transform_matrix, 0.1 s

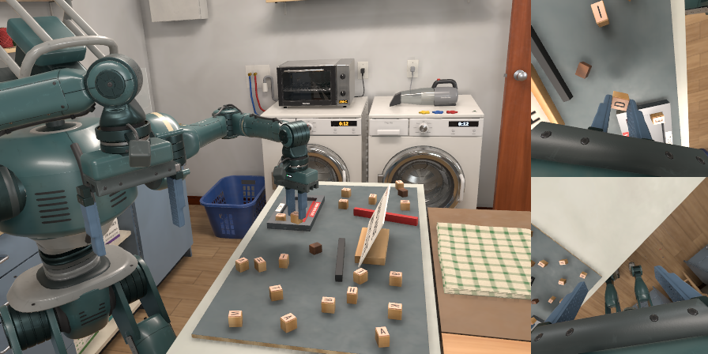R 479 -44 1174, 0 0 -100, 0 -100 0, 110. L 216 493 949, -1 -1 -100, -99 -11 1, 25. Base. Camera 1075 -293 1456, -74 59 -33, 64 76 -7
right matrix: 1.000 0.000 -0.001 0.479 0.000 -1.000 0.001 -0.044 -0.001 -0.001 -1.000 1.174; gripper: 0.110
left matrix: 0.108 -0.994 -0.006 0.216 -0.994 -0.107 -0.015 0.493 0.014 0.008 -1.000 0.949; gripper: 0.025
base: 0.000 0.000 0.000

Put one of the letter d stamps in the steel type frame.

right matrix: 1.000 0.000 0.000 0.478 0.000 -1.000 0.000 -0.044 0.000 0.000 -1.000 1.174
left matrix: 0.319 -0.948 -0.009 0.158 -0.948 -0.319 -0.009 0.527 0.006 0.011 -1.000 0.943; gripper: 0.019
